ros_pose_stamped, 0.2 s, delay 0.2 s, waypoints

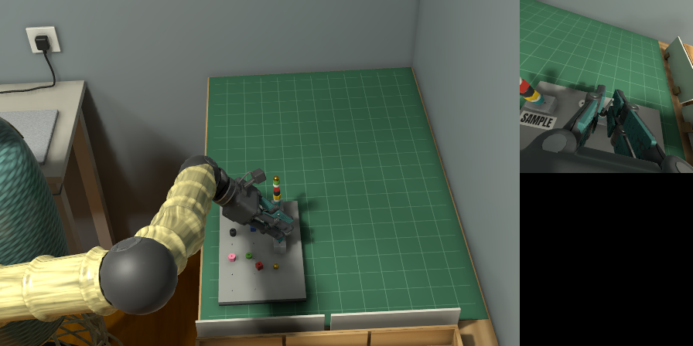R 602 293 85, 68 24 -69, 33 -94 -1, 14. Camera 993 -807 1315, -27 69 -67, 94 33 -4
pose: {position: {x: 0.6023, y: 0.2931, z: 0.0854}, orientation: {x: -0.907, y: -0.153, z: -0.386, w: 0.068}}
gripper: {position: 0.0141}

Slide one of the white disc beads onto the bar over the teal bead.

pose: {position: {x: 0.6026, y: 0.2936, z: 0.0849}, orientation: {x: -0.908, y: -0.152, z: -0.385, w: 0.066}}
gripper: {position: 0.0272}
